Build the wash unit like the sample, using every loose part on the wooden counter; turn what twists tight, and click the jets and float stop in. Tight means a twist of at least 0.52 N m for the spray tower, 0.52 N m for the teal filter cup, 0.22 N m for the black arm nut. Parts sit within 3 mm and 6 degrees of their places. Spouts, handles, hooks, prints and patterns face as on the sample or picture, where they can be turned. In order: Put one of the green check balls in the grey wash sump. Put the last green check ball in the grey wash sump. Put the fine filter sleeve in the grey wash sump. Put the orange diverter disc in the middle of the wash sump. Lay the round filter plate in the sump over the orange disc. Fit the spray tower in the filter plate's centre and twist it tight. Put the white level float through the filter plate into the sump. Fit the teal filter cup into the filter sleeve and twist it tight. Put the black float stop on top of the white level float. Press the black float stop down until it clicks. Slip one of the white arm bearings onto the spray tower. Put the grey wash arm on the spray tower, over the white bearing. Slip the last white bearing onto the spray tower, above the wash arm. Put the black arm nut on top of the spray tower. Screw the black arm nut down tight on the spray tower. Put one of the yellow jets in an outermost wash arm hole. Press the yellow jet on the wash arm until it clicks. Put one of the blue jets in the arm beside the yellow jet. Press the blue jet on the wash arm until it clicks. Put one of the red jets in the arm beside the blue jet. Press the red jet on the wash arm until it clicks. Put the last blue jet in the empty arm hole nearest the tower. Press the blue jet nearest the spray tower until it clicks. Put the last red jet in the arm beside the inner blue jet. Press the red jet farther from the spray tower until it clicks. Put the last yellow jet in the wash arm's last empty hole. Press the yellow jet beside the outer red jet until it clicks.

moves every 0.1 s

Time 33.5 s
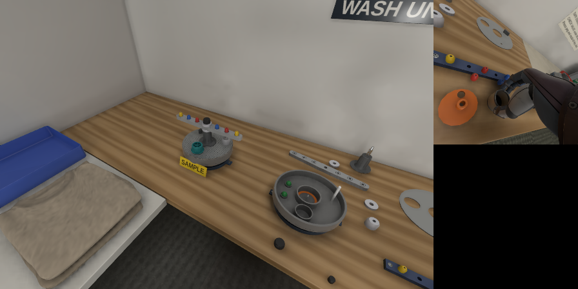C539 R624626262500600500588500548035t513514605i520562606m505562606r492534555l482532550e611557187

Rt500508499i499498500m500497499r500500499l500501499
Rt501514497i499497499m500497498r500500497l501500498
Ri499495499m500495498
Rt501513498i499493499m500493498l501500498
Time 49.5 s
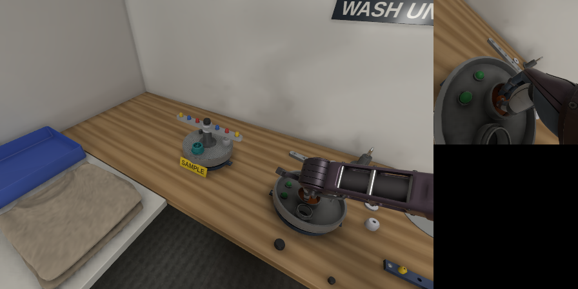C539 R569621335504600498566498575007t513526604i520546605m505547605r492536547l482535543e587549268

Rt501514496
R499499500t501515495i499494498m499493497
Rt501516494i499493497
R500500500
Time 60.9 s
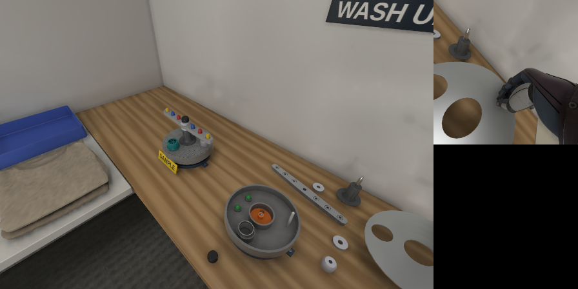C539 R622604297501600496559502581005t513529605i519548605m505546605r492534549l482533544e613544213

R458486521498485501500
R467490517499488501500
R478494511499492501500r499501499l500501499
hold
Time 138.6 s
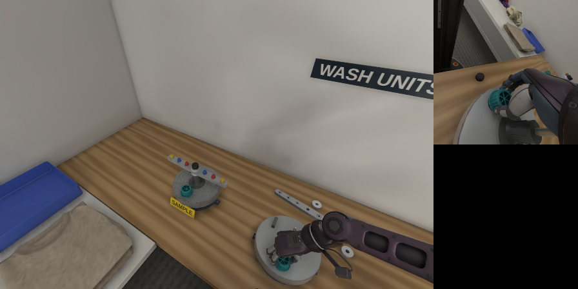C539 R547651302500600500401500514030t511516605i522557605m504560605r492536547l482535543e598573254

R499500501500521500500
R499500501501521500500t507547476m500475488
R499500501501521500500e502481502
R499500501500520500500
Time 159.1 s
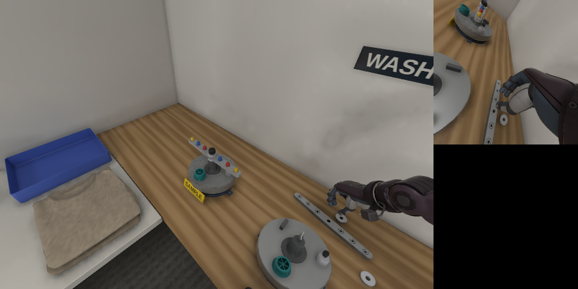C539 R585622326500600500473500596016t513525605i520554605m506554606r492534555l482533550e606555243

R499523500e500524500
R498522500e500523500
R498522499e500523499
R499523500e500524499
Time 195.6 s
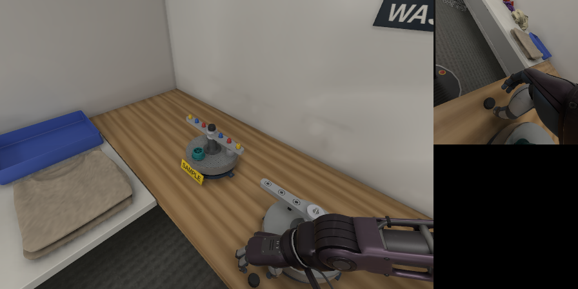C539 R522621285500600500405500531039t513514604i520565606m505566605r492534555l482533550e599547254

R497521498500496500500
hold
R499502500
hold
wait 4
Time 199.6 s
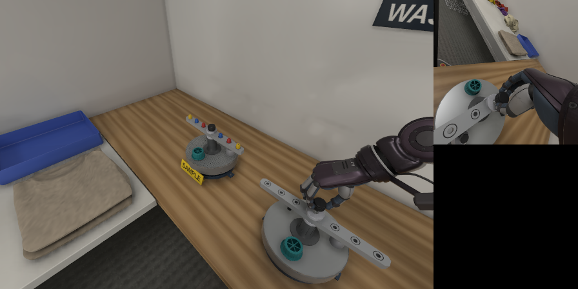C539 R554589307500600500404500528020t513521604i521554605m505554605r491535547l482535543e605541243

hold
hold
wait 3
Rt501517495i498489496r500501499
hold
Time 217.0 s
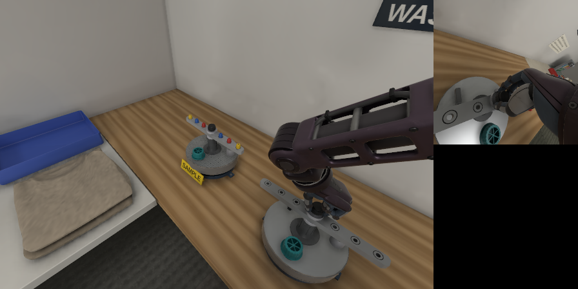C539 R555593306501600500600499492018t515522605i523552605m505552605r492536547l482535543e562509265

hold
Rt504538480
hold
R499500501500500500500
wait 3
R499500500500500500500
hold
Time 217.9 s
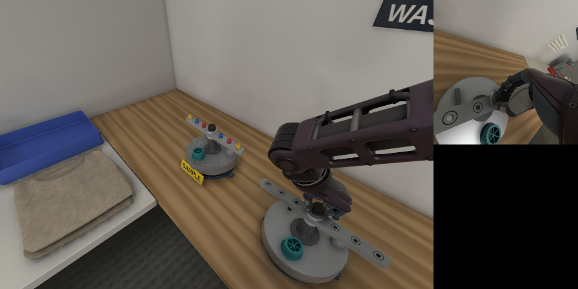C539 R555594306501600500600499491018t515522604i523552605m505552605r492536547l482535543e563510265

hold
hold
R499500501500499501500t503528489i495486495m499486493
R498499502t501509498i498496499m500496498
Rt500499500i500501500m500501500
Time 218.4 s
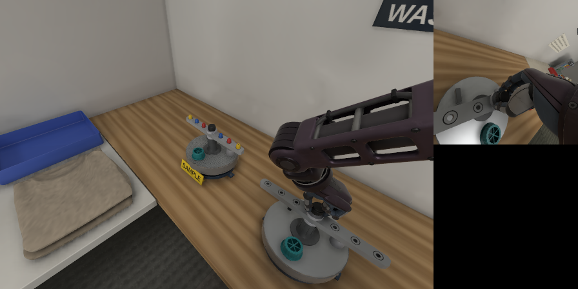C539 R555594306500600499600500492020t514521605i522553606m505553606r492536547l482535543e563510265

Rt500497500i501503500m500503500
Rt500495500i501506500m500505500
R499500501500498500500t500490499i499513499m500512499r500499504l500500502
R499500500500492500500t499494500i498510500m500512499r500499503l500498504e497495497
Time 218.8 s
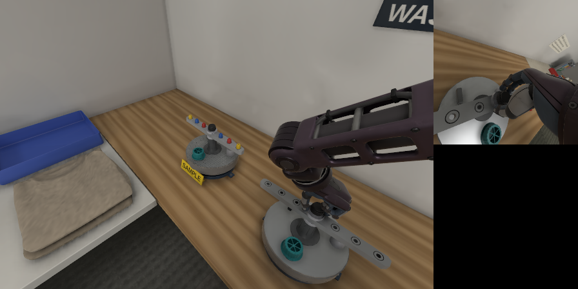C539 R555594307500600500600500494035t514514604i523562605m505562605r492535549l482535544e563510265

R499500500500486500500t499497500i498505500m500507500r500498504l501497504
R499499499500482500500t499501500i498500500m500501500r500499504l501498504
R499499499500481500500m500498500r500499504l500500502
R499500499500481500500r500500503l500500502
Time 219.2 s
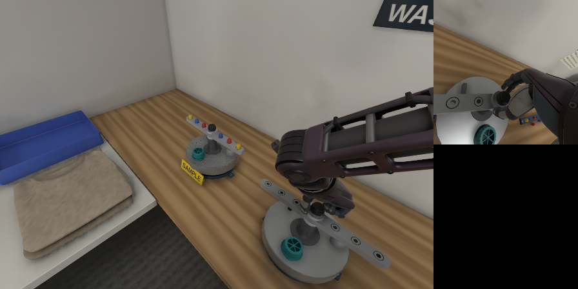C539 R555593307500600499598500519039t513513604i520565605m505565605r492534554l482533548e564508262

R499500500500481500500
R499500500500481500500r500500501l500500501e507495491
R499500500500481500500l500500501
R499499500500481500500e515501491
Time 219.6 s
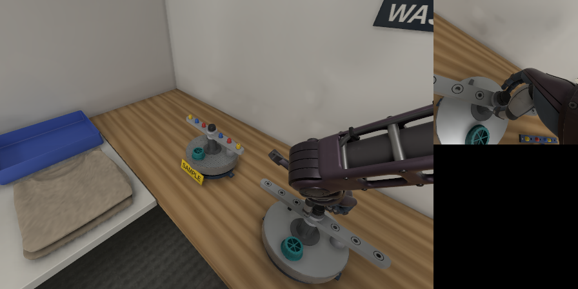C539 R555594307500600499591500541038t513514604i520564605m505565605r492534555l482533549e568506259

R499499500500481500500e524507492
R499500500500481500500e527511492
R499501499500481500500
R499500500501481500500
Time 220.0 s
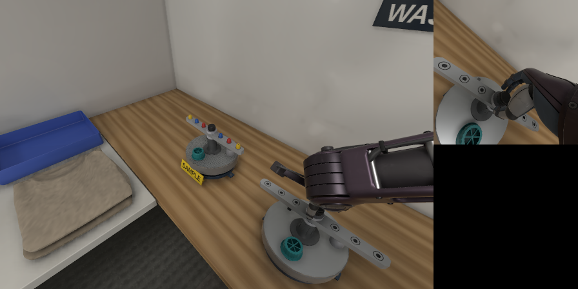C539 R554594307500600499575500567038t513514604i520564605m505565605r492534555l482533550e577509255

R498499500501481500500
R499499500500481500500
R499500500500482500500
R499500500500482500500
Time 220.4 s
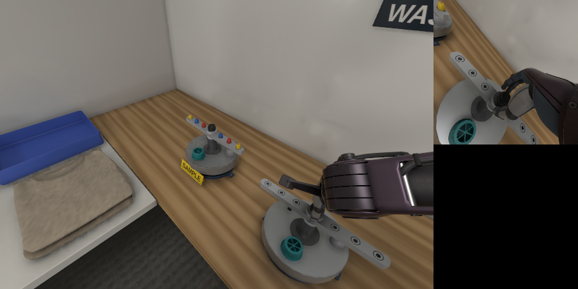C539 R554594307500600500555500584038t513514604i520564605m505565605r492534555l482533550e583510251

R499500500500481500500
R499500499500481500500e521512487
R499500499500481500500
R499500500500481500500
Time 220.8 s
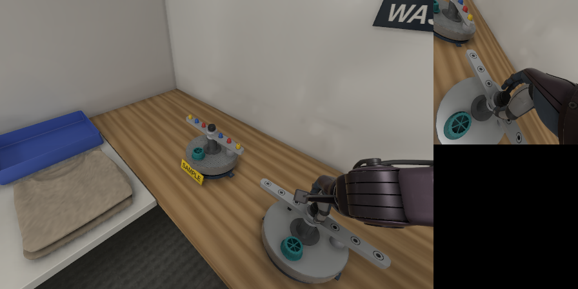C539 R554594307500600500530500595038t513514604i520564605m505565605r492534555l482533550e590514246

R498499501500481500500e516510488
R498499501500482500500e518514488
R499500500500481500500
R499500500500481500500
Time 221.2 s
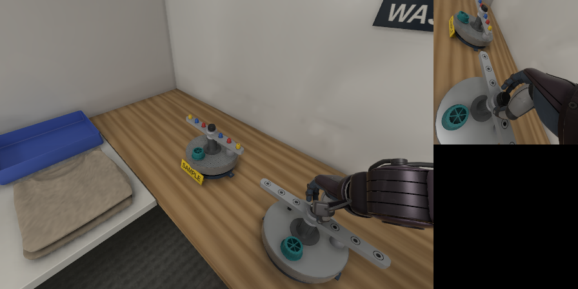C539 R554593307500600500507500600038t513514604i520564605m505565605r492534555l482533550e596518241

R499499500500482500500t499505500i500495500m500495500e509507491
R499499500500488500500
R499500500i500495500
Rt500504500i500495500m500495500
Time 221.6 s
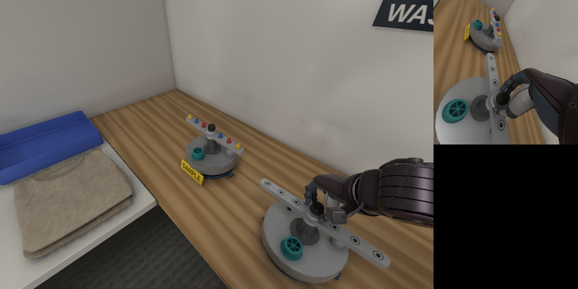C539 R554593307500600500490500599029t512518604i520559605m505560605r492534555l482533550e598520239

Rt500504500i500495500
Ri500495500m500495500
Rt500499500i500494500m500495500
Ri500494500m500495500
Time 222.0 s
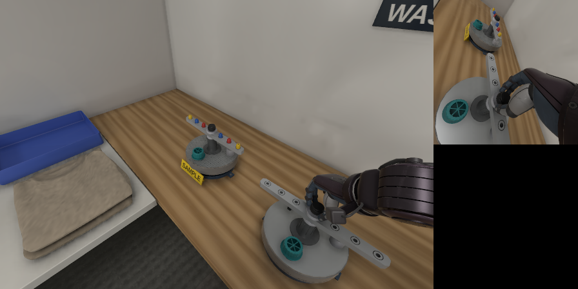C539 R554593307500600500490500600023t512519605i520555606m505556605r492534555l482533550e598520239

Rt501503499i499498499m500499499
Rt501512498i499497499m500497499r500500499l501500499
Rt502519495i499495497m500495497r500500497l501500498
Rt502520495i499492497m500493497
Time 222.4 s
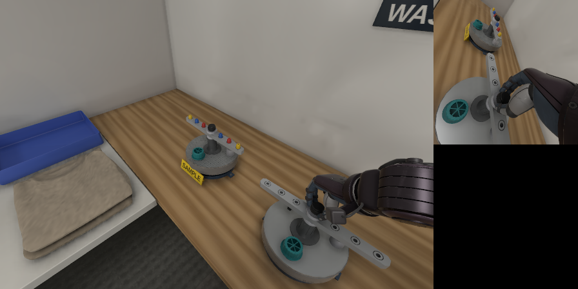C539 R554594307500600500490500600021t513521604i520554605m505555605r492534553l482533549e598520239

Ri499490497m500491497l501500498
R499499500500502500500t502522494i498489497m499489496r500500498l500500498
R499499500500508500500t503533486i497483494m499484493r500500498
R499500500500516500500t504537482i496481492m499482491r500500498l500500498
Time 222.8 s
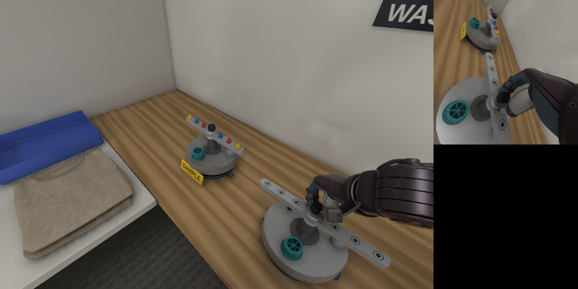C539 R554593307500600500497500600019t512522604i520553605m505554605r492534551l482533546e598520239

R499500501500520500500t505538481i496479491m500481490r500500498
R499499501500521500500r500500498l500501498
R500500500500521500500r500501498
R500500500500521500500e488494513
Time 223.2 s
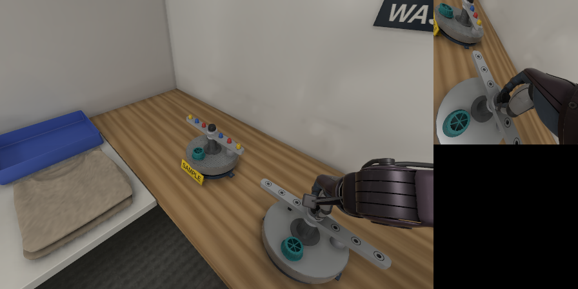C539 R554594307500600500526500596019t512521605i516553605m508554605r492534549l482534544e596520244

R500500499500521499500
R500499499500521499500m496481491r499501499l500501499
R500500499500521500500
R500500499500521500500
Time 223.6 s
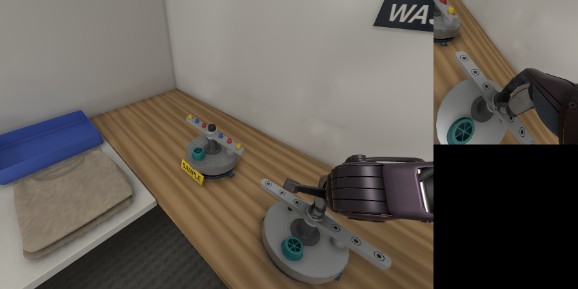C539 R555594307500600500553500585019t514522605i514553605m505553605r491535548l482535544e591518249

R499500499500520500500e482492514
R499500499500520500500t502538481i502478491m499483492r500501499l500500499e476485513
R499499499500521499500e474483512
R499499499499521499500e472484512
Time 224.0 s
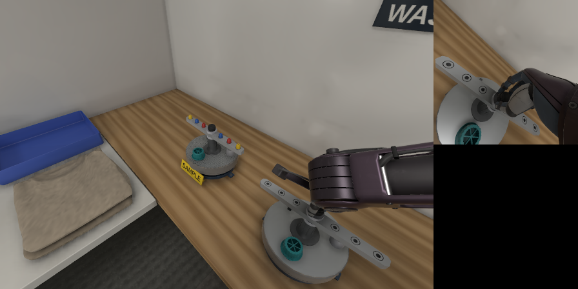C539 R555594307500600500576500566015t514523604i524550605m500553604r491536547l482535543e582513255

R500499500500521500500t501537481i495485493
R500499500500521500500i494488495m505483492e482495510
R501499500500521500500e482496510
R501499499500521500500i495484493m504481491e477492508
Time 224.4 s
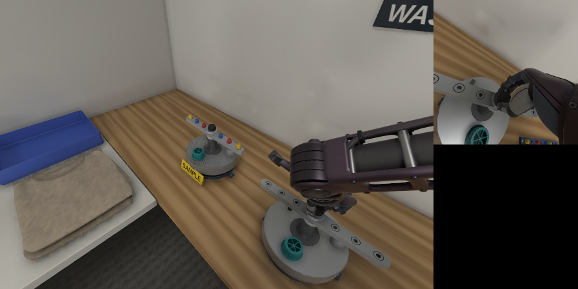C539 R555594307500600500590500544017t510523604i523551605m506556606r492536547l482535543e574510259

R500500500500520500500t505536482m499478489
R500500499500520500500e478494508
R501500498499521500500e478494507
R501499497499521500500
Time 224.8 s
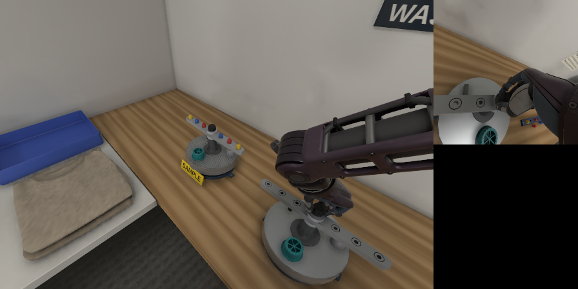C539 R555594307500600500599500513016t512523604i519551605m499554605r492536547l482535543e565508262

R500499497500521500500
R499499497500521500500e498508508
R499499497500521500500i498483493m505481490
R499499497500519500500e493504507
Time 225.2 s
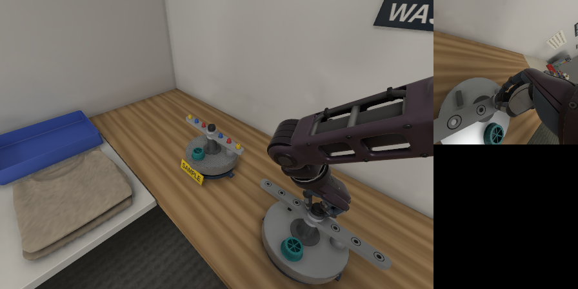C539 R555594307500600500599500483017t513523604i521551605m505555606r492536547l482535543e562510265

R499499498500512500500
hold
hold
Rt508536482i494486494m494477488
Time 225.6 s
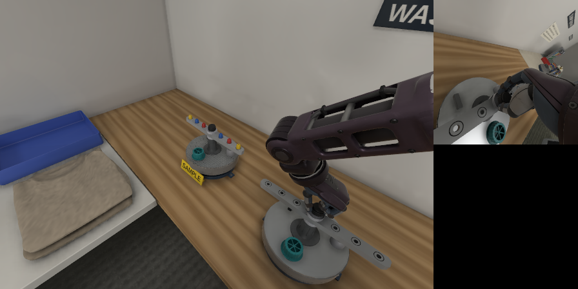C539 R555594307500600500597500476016t507523604i523548605m510556606r492536547l482535543e561511266

R499499498
R499499496t505520494i497493497m497487495
R500499492t499500500i501499500m505498500
R500499490t497498499i502500499m506502500
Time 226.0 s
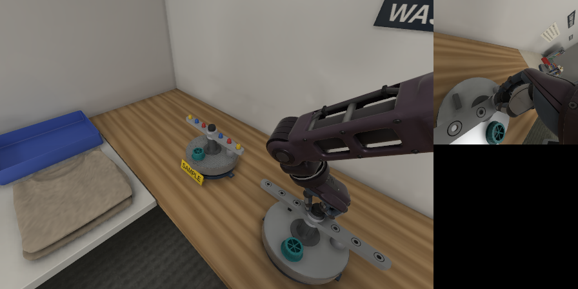C539 R555594306500600500597500476019t512522604i522551605m506556606r492536547l482535543e561510265

R501500489t496497499i501502499m504505500
R502500490t497493499i501511499m502511499r500500501l500500501
Rt501481499i499523499m500520499r500497503l500498504
Rt503477500i498529499m498521499r500498505l500499503
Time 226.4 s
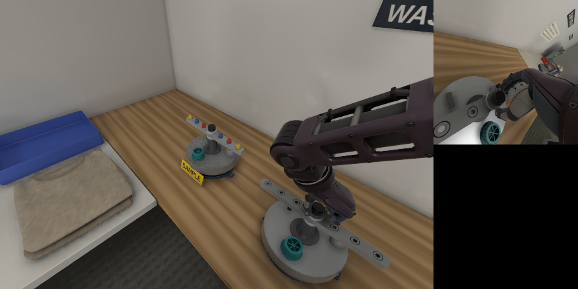C539 R556594304500600500597500476048t509509604i524567605m510570605r492534549l481534545e562509265

Rt503484500i497520500m497515499r500499503l501499505
Ri497508500m496507500r500500502
Rt501499501r500501503l501499503
Rt501501501l500499502
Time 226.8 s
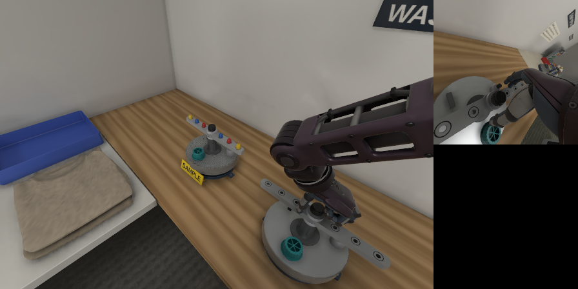C539 R556594304500600500597500476071t512497604i520581605m506581605r492534553l482533549e562509265

R499500499r500501503l500500501
Rt501501500r500500502l500500501
R500500499
hold
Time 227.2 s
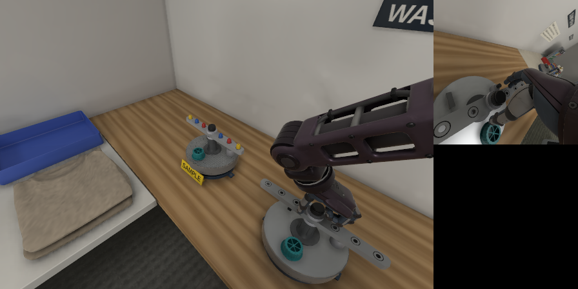C539 R556594304500600500597500476070t513498605i520581605m505581605r492534555l482533550e562509265

R499499499
hold
R501499501500499500500
R511500507500493500500e500497497
R520500512500487500500e503495494
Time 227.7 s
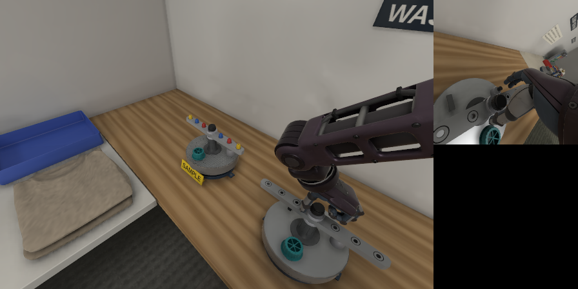C539 R559594305500600500598500482070t513498605i520581605m505581605r492534555l482533550e563509264

R520499513500483500500
R515499511500482500500e516502493
R512499509500482500500
R511499506500482500500t499507501
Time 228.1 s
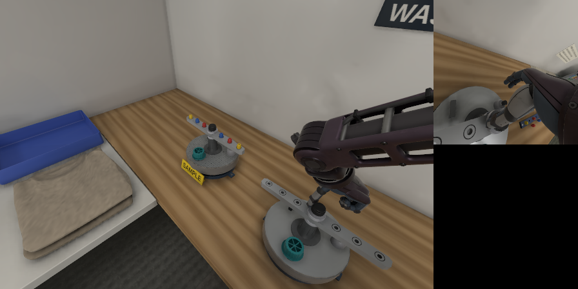C539 R565593310500600499600500507076t516492603i520581605m505581605r492534555l482533550e567509261

R510499502500482500500t497509501
R508499498501481500500t494510501e518500488
R503500495500481500500t491509501e519500488
R499500493500481500500e520503488
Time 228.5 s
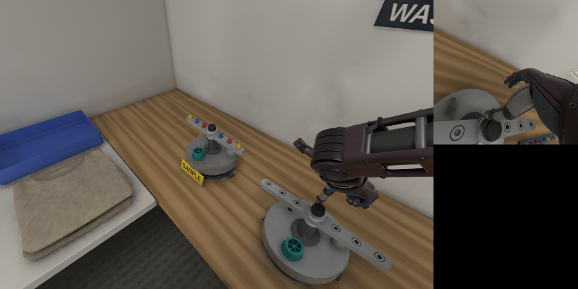C539 R567593310500600500596500528067t524501604i520581605m505581605r492534555l482533550e573508257

R495501492500481500500t487502501e520506490
R491501494500481500500t485495499e516505491
R486501498500481500500t488490499
R483500502500481500500t493488498
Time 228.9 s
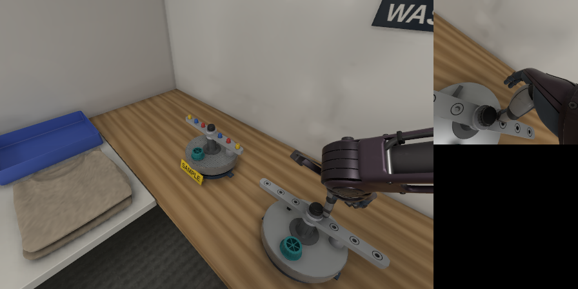C539 R564594309500600500584500555064t505505605i520581605m505581605r492534555l482533550e579510254

R483500506500481500500t498489498
R485500509500482500500t503491499
R486499512501482500500t507492500e506507501
R487499515501482500500t510496501e510512502
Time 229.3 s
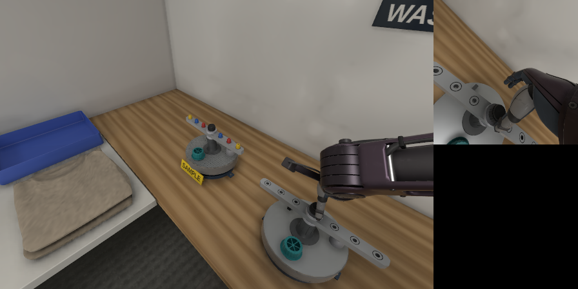C539 R559594313500600500567500575076t502492602i520581605m505581605r492534555l482533550e581511254

R491499517500482500500t513500501e511512501
R496500518500483500500t513505502
R502500520500483500500t509508502
R506500519501484500500t503509502
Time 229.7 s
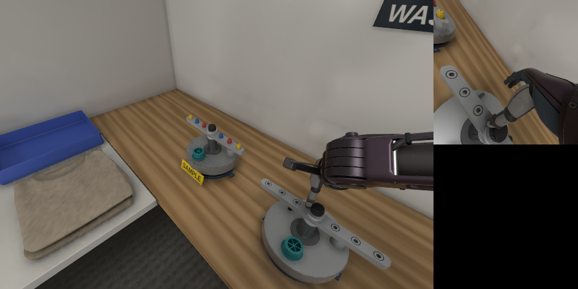C539 R558594320500600499546500589074t517494604i520581605m505581605r492534555l482533550e585516254

R505500512501489500500t500507501
Rt497503501
Rt496500500
hold
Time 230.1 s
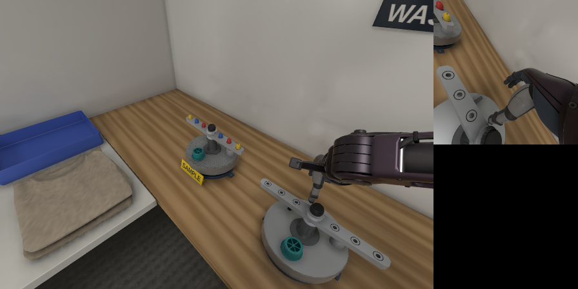C539 R559594322500600500540500592070t515498605i520581605m505581605r492534555l482533550e587517253

hold
R489499495
R480499490
R480499482
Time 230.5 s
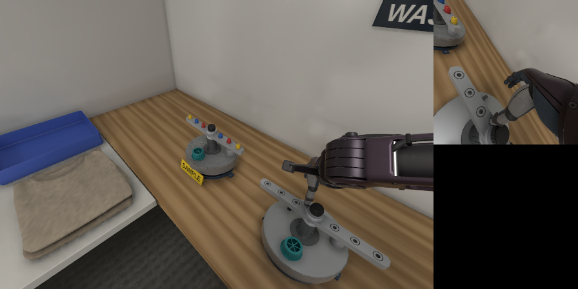C539 R554594320500600501540499591070t513498605i520581605m505581605r492534555l482533550e585517254

R488500475499500500500t500505500i500493500m500495500e500492492
R499500468e507492484
R506500467t500505500i500493500m500495500e512494479
R506499477t500505500i500493500m500495500
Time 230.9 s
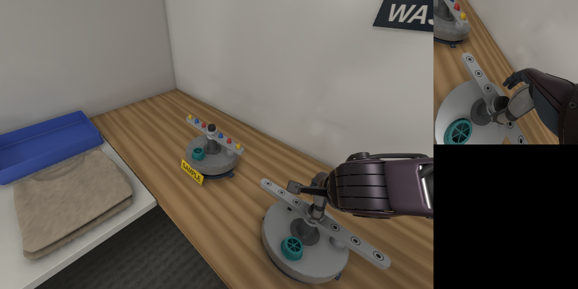C539 R554593307500600500540500592059t513503605i520573605m505576605r492534555l482533550e588514249

Rt499505500i500494500m500495500
Ri500494500m500495500
Rt500504500i500495500m500495500
Rt500504500i500495500m500495500
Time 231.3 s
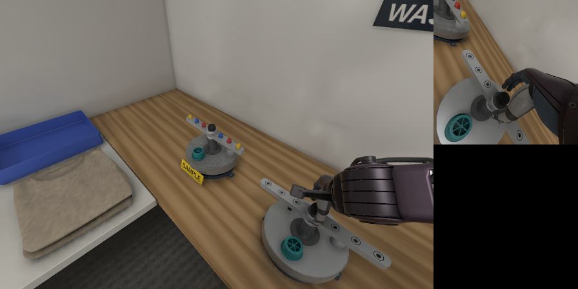C539 R555593307500600500540500592048t513508605i520566605m505570605r492534555l482533550e589513247

Rt500504500i500495500m500495500
Rt500504500i500495500m500495500
Rt500504500i500496500m500495500
Rt500504500i500496500m500495500
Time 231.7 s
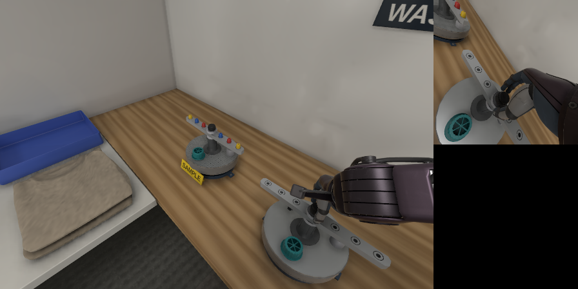C539 R555593307500600500540500592037t513512605i520561605m505564605r492534555l482533550e589513247

Rt500504500i500496500m500495500
Rt500505500i500496500m500495500
Rt500505500i500496500m500495500
Rt500505500i500496500m500495500
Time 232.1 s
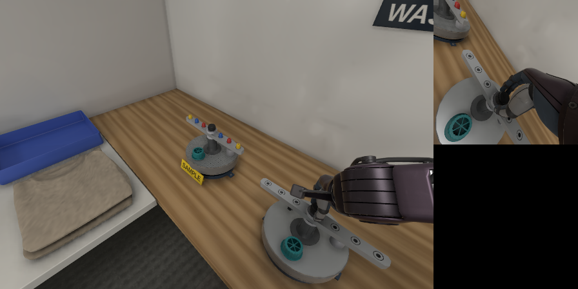C539 R555593307500600500540500592027t513518605i520556605m505558605r492534555l482533550e589513247

Rt500505500i500496500m500495500
Rt500505500i500501500m500495500
Rt500501500i499500500m500499500
Rt500507498i499496499m500497498
Rt501514496i499493498m500493497r500500497l501500498
hold
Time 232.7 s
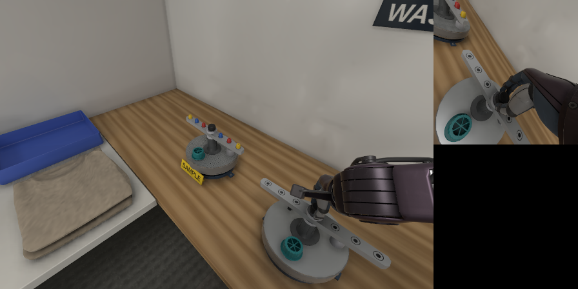C539 R555593307500600500540500592022t513521604i520555605m505556605r492534555l482533550e589513247

Ri499493499
Rr500500498l501500498
R498500500500504500500t501520494i498489497m499489496r500500498l500500498
R499500500500512500500t503529488i498485494m499485493r500500498
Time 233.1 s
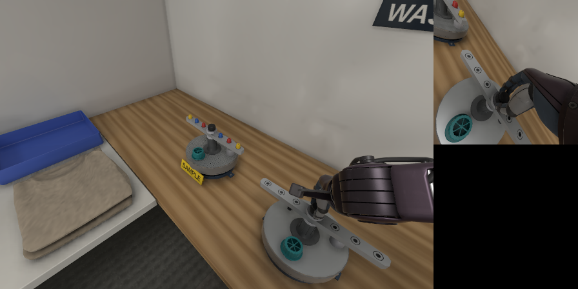C539 R555593307500600500544500590020t512522604i520554606m505555605r492534551l483533547e588513247

R499500500500518500500t503530488i498484494m499484493r500500498l500500498
R499500500500521499500t504532487i498484494m500484493r500500498
R499499500500521499500t504532486i497484494r500500498l500501498
R499499500500521500500t505533485m499483492r500501498e483495513
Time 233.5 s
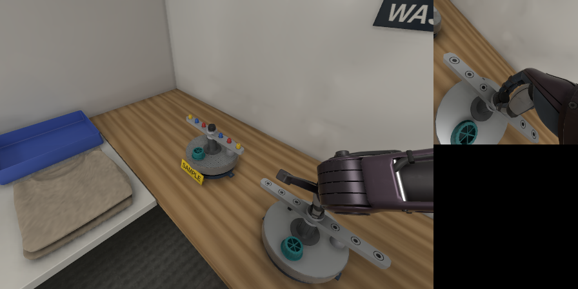C539 R555593307500600500567500574019t511522604i521553605m506555605r492534549l482533545e584513252

R499500500500521500500t506534485i496484494
R499499500500521500500t507534484i497483493m499482491l500501499
R499499499500521500500t506536482i497482492m501482491r500501499
R499500499500521500500i497481492e480493510
